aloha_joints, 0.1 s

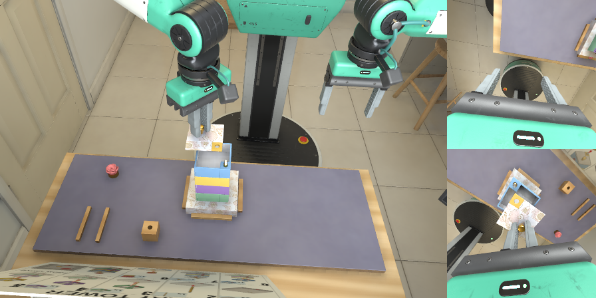R joints 115 36 -114 101 -72 78 12, 587 -167 955, 1 0 -100, 73 -68 1, 14. L joints 96 37 -86 114 97 -95 -101, 506 123 962, 0 0 -100, 3 -100 0, 84. Torso joints 539. Base. Camera 1078 -93 1432, -68 -4 -74, -9 100 3
[1.683, 0.654, -1.504, 1.987, 1.699, -1.655, -1.770, 0.77, 2.014, 0.622, -1.993, 1.763, -1.255, 1.358, 0.213, 0.13, 0.539, 0.000, 0.000, 0.000]

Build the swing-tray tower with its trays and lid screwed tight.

[1.683, 0.654, -1.504, 1.987, 1.700, -1.655, -1.770, 0.77, 2.003, 0.622, -1.998, 1.767, -1.266, 1.346, 0.216, 0.12, 0.539, 0.000, 0.000, 0.000]
